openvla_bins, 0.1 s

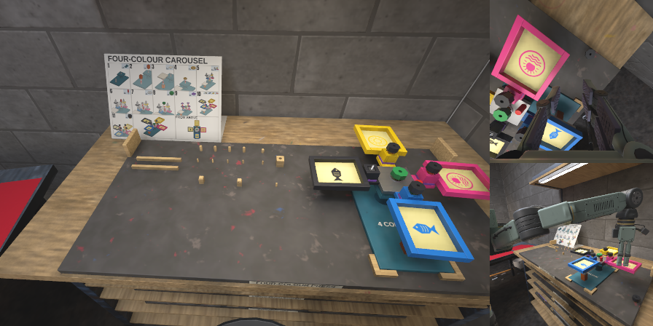R 546 61 481, -1 73 68, 51 59 -63, 39. Base. Camera 553, 0 -73 -68

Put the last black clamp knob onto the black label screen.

139 138 135 128 130 131 89 128 128 128
